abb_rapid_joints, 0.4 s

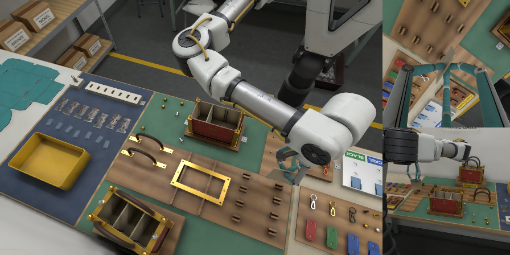R joints 76 19 -80 95 -104 96 59, 460 49 121, 0 0 -100, -97 -25 0, 1, tips 0 -9 199, 4 4 199, -5 4 199. Torso joints 394. Base. Camera 773 -84 740, -44 -28 -86, -49 87 -4
MoveAbsJ [76.1,19.3,-80.2,94.6,-104.1,95.7,59.0], vmax, fine, tool0;
g_MoveTo 1.0;
Set_thumb [0.0,-8.8,198.9];
Set_index [3.9,3.7,198.7];
Set_middle [-5.2,3.8,198.6];
Set_torso [393.5];
Set_base [0.0,0.0,0.0];

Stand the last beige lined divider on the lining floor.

MoveAbsJ [80.7,26.7,-77.2,103.2,-97.3,99.3,40.0], vmax, fine, tool0;
g_MoveTo 0.0;
Set_thumb [0.0,1.3,194.8];
Set_index [-7.8,-4.4,192.8];
Set_middle [6.3,-3.7,193.4];
Set_base [0.0,0.1,0.0];
